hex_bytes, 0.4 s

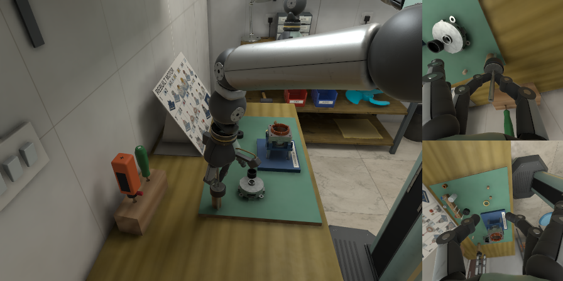R 272 380 971, -4 98 -17, 97 0 -26, 46, tips 0 -33 145, 23 103 129, 0 31 147, -23 103 129. L 0 482 504, -10 99 12, -60 3 -80, 2, tips 0 11 145, 23 -89 140, 0 -8 146, -23 -87 141. Base. Camera 1459, -2 58 82, 100 4 0

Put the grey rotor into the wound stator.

7FD800800800800800A3180080080080080080080080080080080080077E7C14C5800800800FFF80080080080081C81280080C800800818812800800800
